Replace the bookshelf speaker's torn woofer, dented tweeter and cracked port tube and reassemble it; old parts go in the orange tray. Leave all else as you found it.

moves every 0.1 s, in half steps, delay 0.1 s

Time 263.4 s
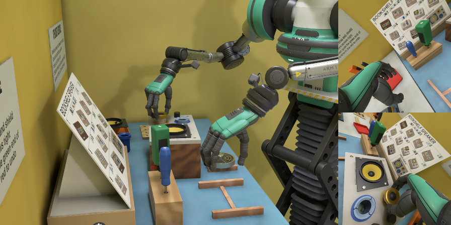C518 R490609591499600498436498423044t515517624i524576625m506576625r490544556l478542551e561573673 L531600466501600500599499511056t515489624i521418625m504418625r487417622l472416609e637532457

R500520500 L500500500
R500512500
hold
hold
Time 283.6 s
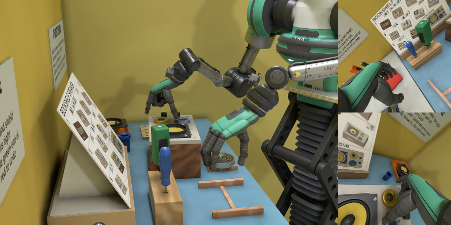C518 R490609592500600498413501549071t515488623i515606624m506543575r490540566l479539559e563594640 L531600466501600500599499511056t515489624i521418625m504418625r487417622l472416609e637532457

Lt500509501i501490502m501493501r500512497l501505500
Lt500517500i502486501m502485501r501535480l503524495
Lt500520499i503482498m502480500r502539460l507544474
Lt500514498i502487497m502483499r503526451l506537457
Li501492498l503517459
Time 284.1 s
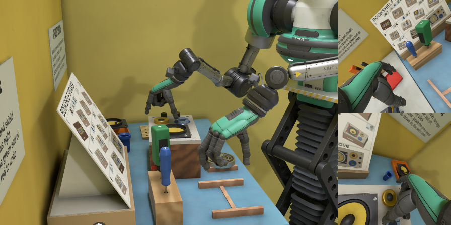C518 R490609592500600498413501549071t515488623i515606624m506543574r490540566l479539559e563594640 L531600466501600500599499511093t515508624i523399625m506400626r489457591l477454594e637532457

Ll500502479
Lt500501500r500500496l500499492
hold
Rt500502501i500498501 L500500503t500498500i500506501m500502500l501500497
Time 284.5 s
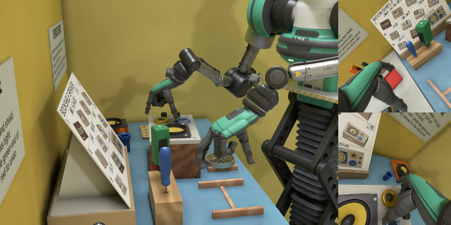C518 R490609592500600498413501549071t515488623i515606624m506543574r490540566l479539559e563594640 L531600466501600500599499511096t515512623i524394624m506394625r490460567l478461562e637532457

R503494500500494500500t500507501i500493502 L497500517500502503500t500492501i500512501m500508500
R506488500500486500500t500512501i500489501 L495500538499504507500t500487502i500515501m500512500
R511486500500476500500t500513501i500488501 L492502566498508513500t500486501i500512500m500512500
R516490502500470500500i500488495 L491502588498512518500i500512500m500512500
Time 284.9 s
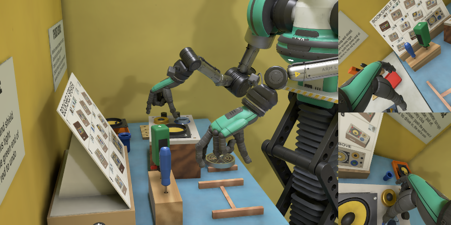C518 R491608592500600498411501545062t515494624i515598626m506543574r490540566l479539559e563593641 L530600469499600499600501509087t515506624i524406625m506401625r490460566l479461560e637533457

R517494503500464500500i500488488 L488502605500514523500i500512500m500512500
R518496504500460500500t500501497i500494492 L488504610500514523500t500497498i500512500m500512500
R518498502500460500500t500505493i500497492 L485506613500514523500t500492500i500512500m500512500e484534507
R518500502500460500500t500509486i500498495 L485504613501514524500t500488500i500512500m500512500e479536510
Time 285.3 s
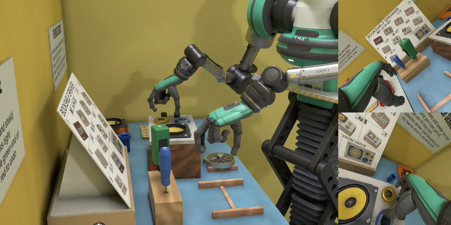C518 R495606592500600499402500519044t515504624i515583616m506543574r490540566l479539559e567591651 L527601492482598500598518499058t515494624i524423625m506418625r490460566l479461560e635539458

R518500502500460500500t500503493i500498495 L485504613501516524500t500488500i500512500m500512500
R520502503500458500500t500503492 L485504610501516524500t500489500i500512500m500512500
R518502502499460499500t500503500i500496499m500500499r500500499 L485506610501514524500t500489500i500506500m500512500
R518502502499460499500t500501498i500499500m500501500r500501500 L486506609503514523500t500489500i500504500m500505500
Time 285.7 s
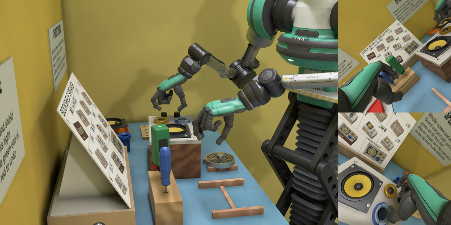C518 R498606592500600499400500493036t515511614i515580610m506543574r490540566l479539559e570589658 L524602512468595503594532490032t515482624i524437626m506432625r490460566l479461560e631546460

R518502502500460500500t500501497i500501500r500501500 L485506610504514524500t500489500m500505500e469562534
R520504503500460500500i500502500r500500501 L484504609504514524500t500497499i500503499m500503499e469562539
R520504503500460500500 L485506610504514524500t501488496i499508497m500509497r500500498l500499498e470566546
R518504502500460500500m500499500 L485506607504514524500t500497500i500500499m500501500r501500500l500499500e473566552
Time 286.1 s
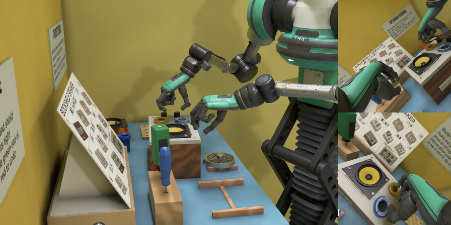C518 R502607592500600499406500465034t515513610i515580610m506544574r490541566l479539559e573584666 L521603535454588509587547482014t515470624i524441625m506440625r490460566l479461560e625559467

R518506502500460500500 L485508610507514524500t500493498i499502499m500502499r500500499e476568558
R518508502499460499500 L484510609507514524500t502484494i499507498m499507497r500499498l500500499e478566563
R517512503499462499500 L485514605507514521500t500501501i500497501m500498501r500500501l500501501
R516514502499464501500 L487516595506512520500t500496499i500499500m500501499r500500499l500500499
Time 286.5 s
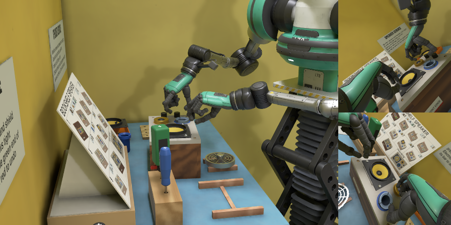C518 R506608592500600499420500440033t515513609i515580610m506543574r490540567l479539559e575579673 L518604558442579518576561476000t516460621i523446623m506445623r490460565l479460559e619572479

R513518502499474501500 L490518569504510516500t499508504i501494502m500494503r500500502l500500501
R510520501500484500500 L494516545504506510500r500500501
R504516501 L497512520503502506500
R501510499500496500500 L499506510
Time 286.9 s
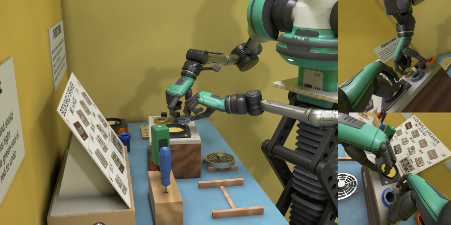C518 R508612593499600499434499425033t515513609i515580610m506543574r490540567l479539559e576575676 L515607575435572525566570474008t515464624i524441625m506441625r490460566l478461559e619583492

Lt500501500
hold
hold
hold
hold
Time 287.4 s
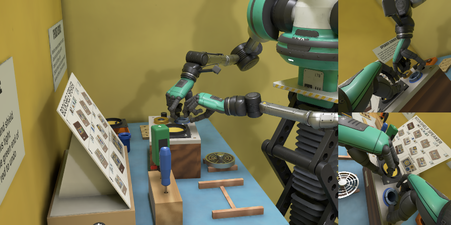C518 R508613592499600499434499425033t515513609i515580610m506543574r490540567l479539559e576575676 L515608575434571525566570474010t515466624i524440626m506441626r490460566l478461560e619584493

R500506500 L500508500500502500500
R499512501501502499500 L501518501
R500516503 L501524501
R499514501 L500526500e507510510
R500516500 L500524500e506508511
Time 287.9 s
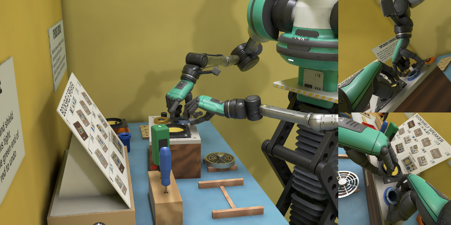C518 R508615593500600499434500425033t515513609i515580610m506543574r490540567l479539559e576575676 L515611575435571526566570473010t515466624i524440626m506441626r490460566l478461560e620585494

R500514500 L500522500e507508510
L500516500e506508509
R501508501 L497512500t500506502e503506506
Lt500509503e500502503
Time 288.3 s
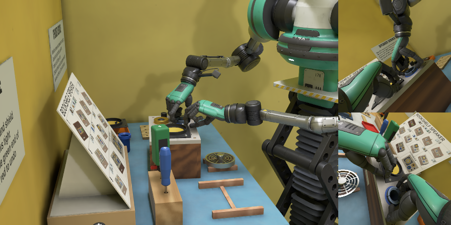C518 R508616593500600499434499425033t515514609i515580610m506543574r490540567l479539559e577576676 L516614575434571526565571473003t515459622i524440626m506441626r490460566l478461560e621587495

R500506500 Lt500510503
Ri500500501 Lt500512503
Rt501503498i501497498 Lt500513503
Rt501505498i501495498 Lt500514503
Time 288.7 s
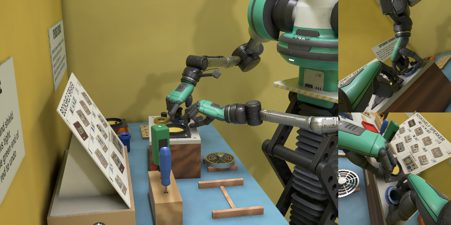C518 R508617593500600499434499425032t515514609i515580610m506543574r490540567l479539559e577576676 L515614575434571526565571473004t515460623i524440626m506441626r490460566l478461560e621586495

Rt501505498i501495498 Lt500515504
Rt501504499i501496500 Lt500516504
Rt500500499i500499500 Lt500517504
Rt501512497i502489496m500500498r500500498l500500499 Lt500518503
Rt502523492i504478490m500500497r500500497l500500498 Lt500519503
Rt503531488i505472485m500500497r500500497l501500497 Lt500520503
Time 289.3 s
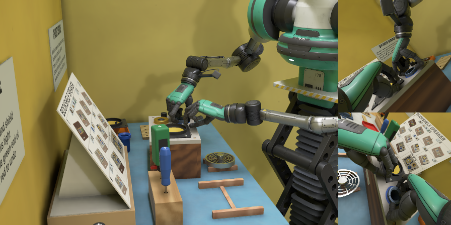C518 R508617593500600499434499425026t516518606i516576607m506543574r490540566l479539559e577576676 L515614575434570526565571474005t515461623i524440626m506441626r490460566l478461560e621586495

Rt503530488m500500497r500500497
Rt502530487i504471485m500500497r500500497l501501497 Lt500521504
Rm500500497r500500497
Rt501527489i501473487m500500497r500500497l500500498 Lt500521504
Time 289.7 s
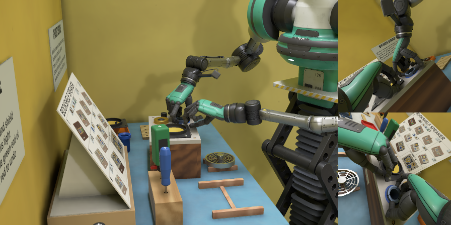C518 R508617593500600500433500426024t516520607i519576607m506543569r490540562l479539555e577576676 L515613575434570526565571473007t515462623i524440626m506441626r490460566l478461560e621586495

Rt503525490i503475488m500500497r500500497l500500498 L500514500499500499500t500522503
Ri504474488m500500497l500501498 Lt500523503
R496498501t504527489i505473487m500500497r500501497l500501498
R496494501t504527488 Lt500524503
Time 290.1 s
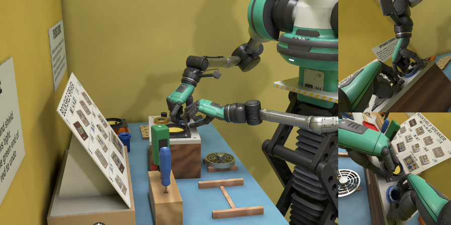C518 R509617593500600500434500425024t515520607i516576608m506543566r490540559l479540552e577576676 L515613575434570526565571473007t515463623i524440626m506441626r490460566l478461560e621586495

R496490501i505473486m500501498l500501499 Lt500524503
R497486500 Lt500525503
R497482500m500501499r500501499 L501516499
R499478499
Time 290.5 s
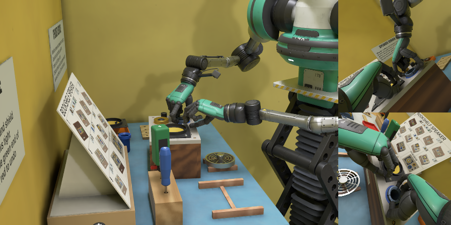C518 R508616593500600500434500425025t517520608i518576608m506544563r490541557l478541551e577575676 L515613575434570526565571473008t515464623i524440626m506441626r490460566l478461560e621586495

Lt500525504
R499498499r499502499l500501500 Lt500526504
Lt500526503
hold
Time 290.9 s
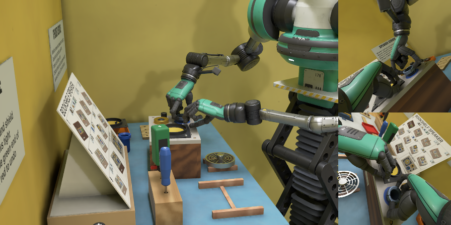C518 R508614593500600499434500425025t517520608i519576608m506545563r490542556l478542551e576575676 L515613575434570526565571473008t515464624i524440626m506441626r490460566l478461560e621586495

R499498499t502526489i502475487 L501514499t500527502
R499482499t502521491i501478490 L501500499
R497460500t501518493i502481492 L503482494
R496434501t501516494i503483494 L507468476499498496500
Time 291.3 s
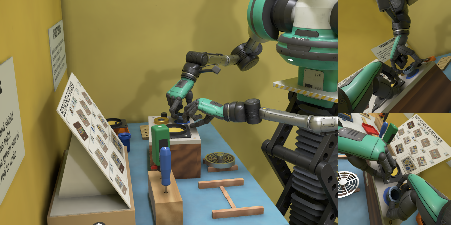C518 R508612593500600500434500425025t518520608i516576608m506545563r490543556l478542551e576575676 L515612576434570526565571473013t515469625i524440626m506441626r490460566l478461560e621586495

R491418503499502501500t500515494i503485494 L510460453499496496500t500517501
R472424517499510501500t499514495i502486495 L516466428497496494500t499506501e515458438
R449444536500520500500t500513496 L520476412497494494500t500485500e527456434
R429468553500526500500t500512496i502487495 L521488401499494493500t500479498e539456434
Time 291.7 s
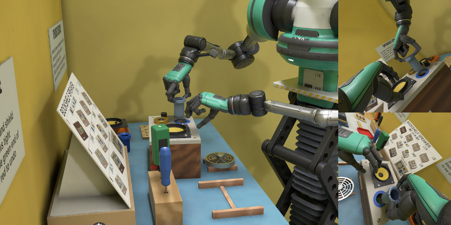C518 R505598595499600499430499428025t517520607i516576608m506545563r490543556l478542551e572573677 L517605565435573523568569474032t515488627i524440626m506441626r490460566l478461560e621580486

R419484563500530500500i502488496 L521494398499494493500t500481498e546456441
R412494567500532500500 L521496395497494491500t500490498e547454445
R410500569499534501500t500512496 L521496395497492491500e550454451
R410506569499536501500 L521498395497492491500e550454457
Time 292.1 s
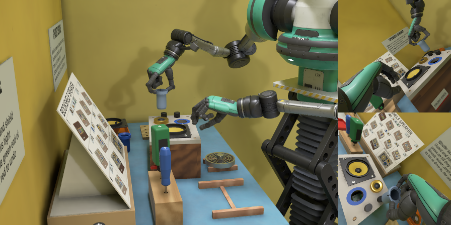C518 R486595610500600498415499447025t517519607i516575608m506545563r490543556l478542551e567572676 L522604541439577518573564477011t515466625i524440626m506441626r490460566l478461560e632569471

R410506569500534503500 L522498397499494493500e550452462
R410508569501534501500 L521498401499494493500
R410510569501534501500t500511497 L518500410499494493500
R410508569501534501500 L513498431499496496500
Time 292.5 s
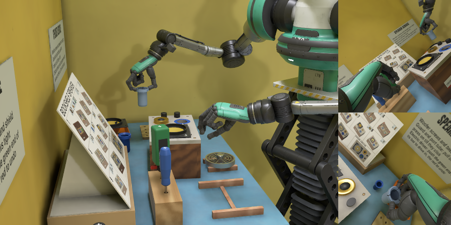C518 R468597624499600498405499469025t517519607i516575608m506545563r490543556l478542551e561571674 L526604520442580515577560480010t515466625i524440626m506441626r490460566l478461560e642559464

R409508570500534503500 L510500453499496496500
R409510570500536503500 L506500477
R410510571503536503500
R412514570503534503500 L500500500
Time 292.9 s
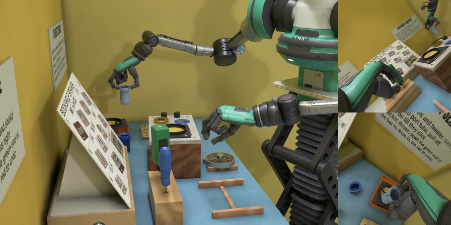C518 R449598639498600498400498493026t517519607i516575608m506545563r490543556l478542551e552568671 L527604514443581513579558481010t515466625i524440626m506441626r490460566l478461560e645557462

R415522567501532504500
R416534563500532503500
R423546559503530503500
R437556548503524503500
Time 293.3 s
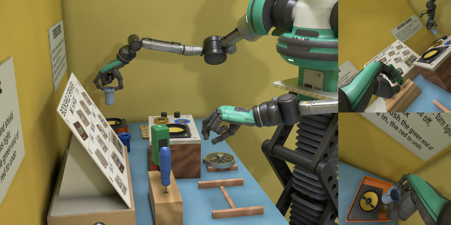C518 R432605652497600498401498515026t517519607i516575608m506545563r490543556l478542551e541566664 L527604514443581513579558481010t515466625i524440626m506441626r490460566l478461560e645557462

R452562536503518503500
R464564527503514503500
R476568518501510501500
R486572511501506501500
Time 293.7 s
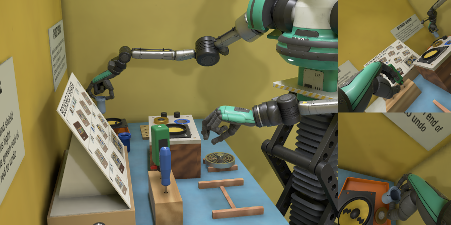C518 R425617658497600498403497525026t517519607i516575608m506545563r490543556l478542551e535565657 L527604514443581513579558481010t515466625i524440626m506441626r490460566l478461560e645557462

R491572506
R496566501
R499556501
R500542500
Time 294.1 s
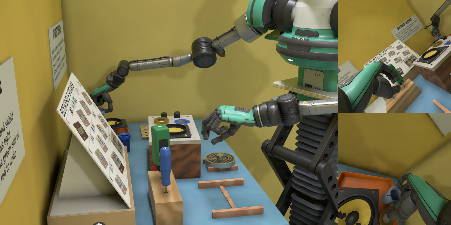C518 R423632659497600498404497527026t517519607i516575608m506545563r490543556l478542551e531566648 L527604514443581513579558481010t515466625i524440626m506441626r490460566l478461560e645557462

R500526500
R501512499
hold
R501500501
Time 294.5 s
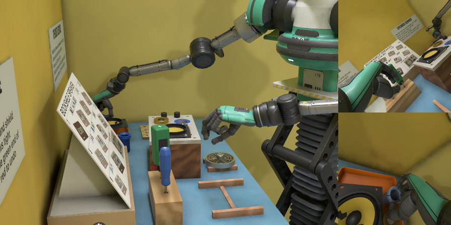C518 R423636659496600499404497527026t517519607i516575608m506545563r490543556l478542551e529565646 L527604514443581513579558481010t515466625i524440626m506441626r490460566l478461560e645557462

hold
Rt499509498i501491498
Rt500503499i501497499
R500498500t500499500i500501500
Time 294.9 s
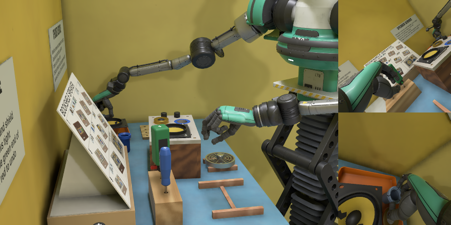C518 R423636659496600499404497527026t516519607i516575608m506545563r490543556l478542551e530565646 L527604514443581513579558481010t515466625i524440626m506441626r490460566l478461560e645557462

R500496500
R500494500t500498501i500501500
R500484500t500497501i500502500
R500474500t499495504i499505505m500500502r500499501l500499501
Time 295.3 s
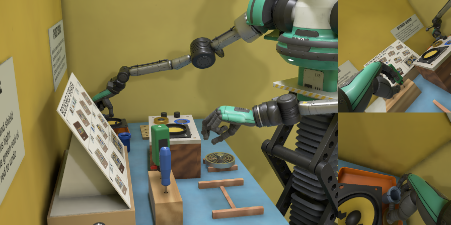C518 R423635659496600499404497527029t516517607i516577608m506545563r490543556l478542551e530565647 L527604514443581513579558481010t515466625i524440626m506441626r490460566l478461560e645557462

R500466500t499495504m500499506r500499502l500500503
R500468500m500500506r500498506l500499504
R500478500m500500506r500499504l501498506
Rm500500505r500499507l501498503
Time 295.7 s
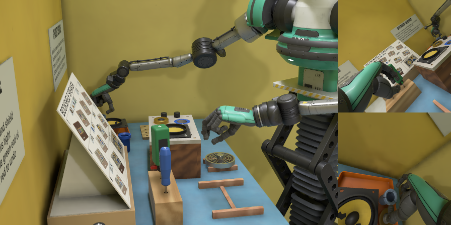C518 R423629659496600499404497527036t515512611i515582613m506544569r490541560l478541554e531566650 L527604514443581513579558481010t515466625i524440626m506441626r490460566l478461560e645557462

Rm500499504r500499505l500500502
Rm500500503l500500502
hold
Rm500500501r500500501
Rt500500501i500501501m500500501
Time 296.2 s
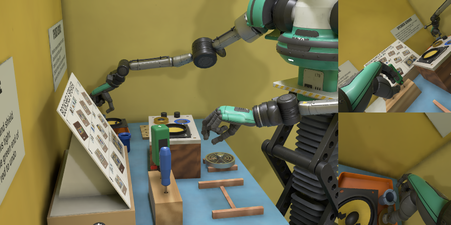C518 R423628659496600499404497527036t516512612i515582613m506544574r490540566l478540559e532566650 L527604514443581513579558481010t515466625i524440626m506441626r490460566l478461560e645557462

Rt501496506i501506507m499501511
Rt502488511i503515512m499510532
Rt501481510i504519509m499539546
Rt499482505i506515504m501559537l501499501
Rt500490501i504505501m501543518
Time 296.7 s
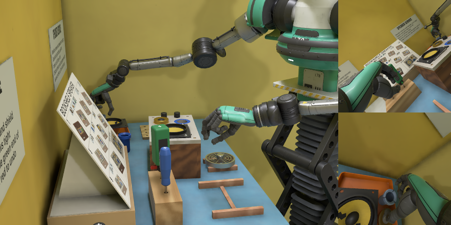C518 R423628659496600499404497527073t517496623i519601624m505566617r490540566l478540559e532566650 L527604514443581513579558481010t515466625i524440626m506441626r490460566l478461560e645557462

Rt499495499i504502500m501528502
hold
hold
Rt499499500
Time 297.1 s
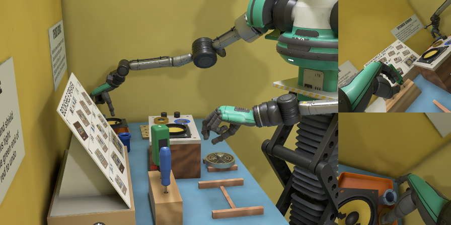C518 R423628659496600499404497527096t516488623i523604625m506605625r490540566l479539560e532566650 L527604514443581513579558481010t515466625i524440626m506441626r490460566l478461560e645557462

hold
hold
hold
R503486494t500504501i500497500m500495500
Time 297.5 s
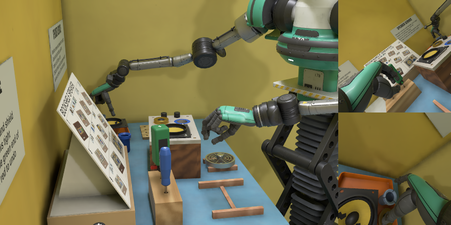C518 R423628659496600499404497527096t515487623i523603625m506606625r490540566l479539560e532566650 L527604514443581513579558481010t515466625i524440626m506441626r490460566l478461560e645557462

R510472485500498500500t500509501i500491500m500489500
R520466463500492500500t500511501i500490500m500487500
R534470441500486500500t500513501m500487501e534516537
R546478424499484499500t500513500i501492499m500488500
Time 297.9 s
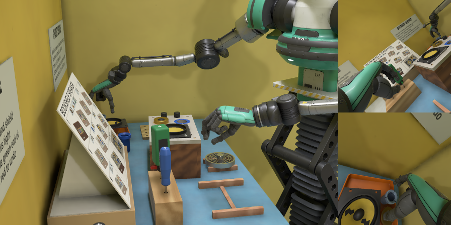C518 R426623654496600499403497524081t515498624i523593626m506594625r490540566l479539560e535568653 L527604514443581513579558481010t515466625i524440626m506441626r490460566l478461560e645557462

R552488413499482499500t500503500i501500500m500499500
R553496408500480497500t500509500i500495500m500496499r500500498l500500498
R554500407500480497500t500503500m500497500r500500499l501500500
R554504407500480497500t500505500i500497500m500497500l501500500
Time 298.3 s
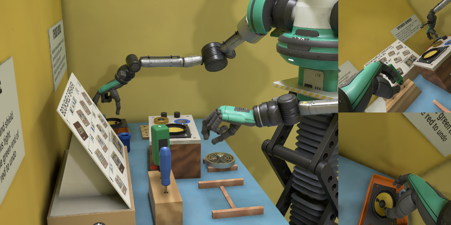C518 R436621637497600499401497511064t515508625i524588626m506587625r490540565l479539559e542572659 L527604514443581513579558481010t515466625i524440626m506441626r490460566l478461560e645557462

R554506407497480497500t501512499i500494500m500493500r500501498l500501498
R553508408497478497500t500501500i500499500m500499500r500500501l500500501
R554510410500480497500t500497500i500499500r500500501l500500501
R552516416500480497500
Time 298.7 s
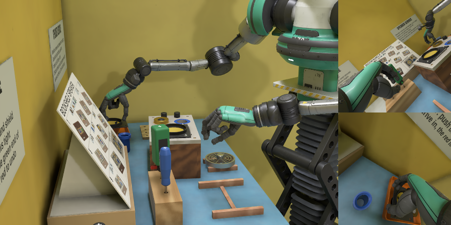C518 R449622616499600499400499495055t515513624i524584626m506583625r490540566l479539559e548577659 L527604514443581513579558481010t515466625i524440626m506441626r490460566l478461560e645557462

R544520425500484497500
R529524449499488499500
R514524472500494500500 L500500500
R506518492
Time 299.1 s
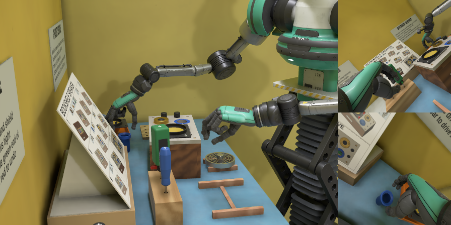C518 R455626605499600498401499487059t515510624i524584626m506584625r490540566l479539559e549579656 L527604514443581513579558481010t515466625i524440626m506441626r490460566l478461560e645557462

R503508497
hold
R500500500
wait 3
R500508500500498500500
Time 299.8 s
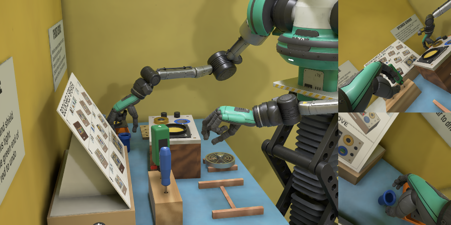C518 R455628604500600499401499487059t515510624i524584626m506584625r490540566l479539559e550580656 L527604514443581513579558481010t515466625i524440626m506441626r490460566l478461560e645557462

R503516500
R503520500499498499500
R503520500
R500512500
